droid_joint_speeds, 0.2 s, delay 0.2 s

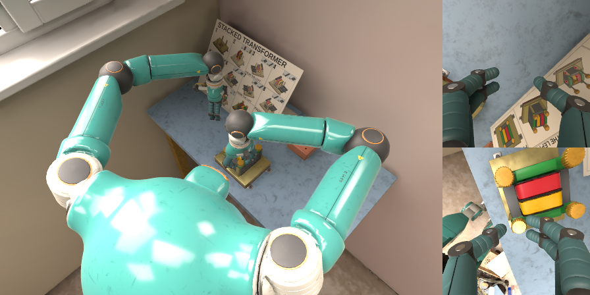R joints 87 40 -74 123 -99 87 -41, 333 -30 115, 9 3 -100, 78 -62 5, 27, tips 0 -22 145, 12 22 146, -12 22 146. L joints 90 42 -84 74 -86 78 60, 541 135 76, 0 0 -100, 98 18 0, 49, tips 0 34 146, 12 -32 147, -12 -32 147. Torso joints 485. Base. Camera -96 -183 916, 48 24 -84, 37 -93 -6

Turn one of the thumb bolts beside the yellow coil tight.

[0.09, 0.04, -0.10, 0.02, 0.04, -0.09, -2.21, 0.78, 0.000, 0.000, 0.000, 0.000, 0.000, 0.000, 0.000, 0.000, 0.000, 0.00, 0.00, 0.00, 0.00, 0.00, 0.00, 0.00, 0.61, 0.000, 0.000, 0.000, 0.000, 0.000, 0.000, 0.000, 0.000, 0.000, 0.000, 0.000, 0.000, 0.00]
